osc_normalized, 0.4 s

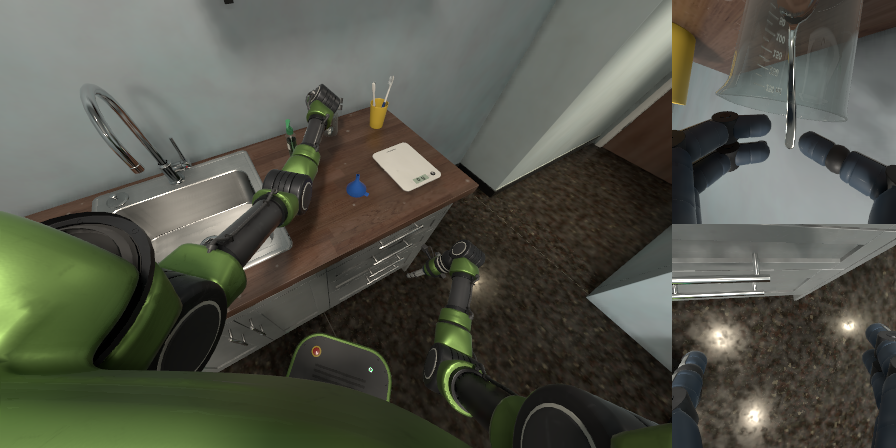R 550 -228 645, 39 6 -92, 68 -69 25, 126, tips 0 -75 146, 12 74 147, -12 74 147. L 963 289 1020, 87 -13 -48, 9 99 -10, 20, tips 0 19 129, 12 -18 130, -12 -18 131. Camera 103 20 1509, 53 15 -84, 28 -96 0

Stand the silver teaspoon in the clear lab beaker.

[0.000, 0.000, 0.000, 0.000, 0.000, 0.000, -1.00, 0.000, 0.000, 0.000, 0.000, 0.000, 0.000, 0.000, 0.000, 0.000, -0.116, 0.011, 0.106, 0.000, 0.000, 0.000, 0.38, 0.000, 0.074, 0.001, 0.000, -0.083, -0.001, 0.000, -0.080, 0.001]
